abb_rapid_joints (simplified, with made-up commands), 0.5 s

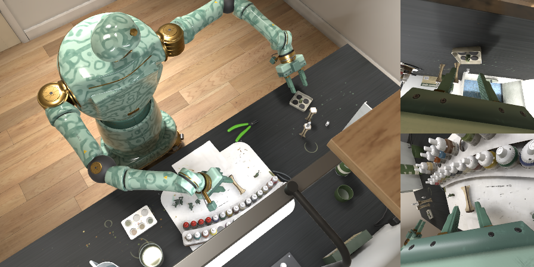R joints 104 3 -73 54 -108 72 26, 713 99 821, 19 63 -75, 6 -77 -63, 36. L joints 112 103 -93 99 105 -47 2, 551 604 826, 74 1 -68, 5 100 7, 50. Torso joints 108. Camera 980 -179 1950, -39 25 -89, 57 82 -1
T_ROB_R: MoveAbsJ [103.6,3.0,-73.0,54.4,-108.2,71.6,25.8], v10, fine, tool0;
T_ROB_R: g_MoveTo 35.9;
T_ROB_L: MoveAbsJ [112.2,102.8,-92.9,98.9,105.0,-46.5,1.9], v10, fine, tool0;
T_ROB_L: g_MoveTo 50.0;
Set_torso [108.0];

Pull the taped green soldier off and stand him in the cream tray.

T_ROB_R: MoveAbsJ [106.1,9.0,-72.5,62.4,-107.8,75.0,28.2], v100, fine, tool0;
T_ROB_R: g_MoveTo 41.9;
T_ROB_L: MoveAbsJ [113.9,106.3,-87.1,101.8,108.7,-55.3,4.3], v100, fine, tool0;
T_ROB_L: g_MoveTo 56.0;
